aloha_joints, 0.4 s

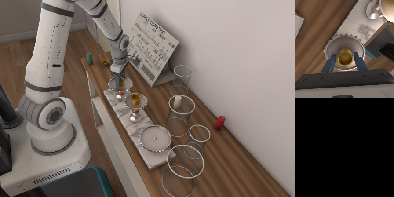R joints -31 22 126 0 32 -106, 417 213 139, 0 0 -100, -70 -72 0, 50. Torso joints 480. Base. Camera 117 -595 865, 36 62 -70, 89 -45 6
[-0.534, 0.390, 2.193, 0.008, 0.556, -1.844, 0.46, 0.480, 0.000, 0.000, 0.000]

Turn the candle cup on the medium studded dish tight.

[-0.534, 0.391, 2.192, 0.009, 0.557, -1.844, 0.32, 0.480, 0.000, 0.000, 0.000]
